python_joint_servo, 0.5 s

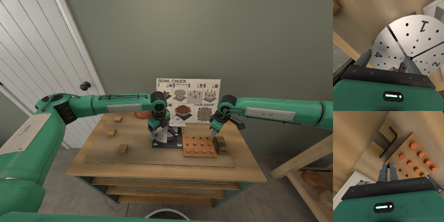R joints 99 51 -111 111 -91 74 -172, 538 -255 87, 1 0 -100, -78 63 0, 8. L joints 85 27 -92 106 85 -88 -55, 526 52 105, -1 1 -100, 71 -71 -1, 95. Torso joints 656. Base. Camera 140 2 604, 75 3 -66, 3 -100 0
right.servo_j([1.721, 0.894, -1.946, 1.945, -1.584, 1.290, -2.996])
right.gripper.move(0.008)
left.servo_j([1.485, 0.465, -1.601, 1.849, 1.478, -1.531, -0.967])
left.gripper.move(0.095)
torso.move(0.656)
base.move(0.000, 0.000, 0.000)

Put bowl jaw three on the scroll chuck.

right.gripper.move(0.000)
left.servo_j([1.490, 0.464, -1.596, 1.851, 1.485, -1.538, -0.965])
left.gripper.move(0.110)
